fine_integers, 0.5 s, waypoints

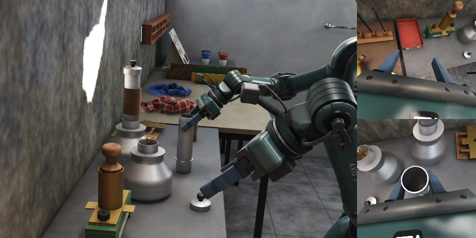R 568 -202 981, 72 11 -69, 15 -99 0, 50. L 484 495 1107, 66 -27 -70, -39 -92 0, 78. Base. Camera 527 1148 1393, 4 -96 -28, -100 -6 6
56780,-20150,98083,-28218,-2105,-12149,4985,48402,49465,110732,27104,-5447,11415,7799,0,0,0

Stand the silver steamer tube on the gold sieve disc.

61799,-8978,113831,-28211,-2089,-12147,3928,48400,49464,110731,27104,-5447,11415,7799,0,-17,-1
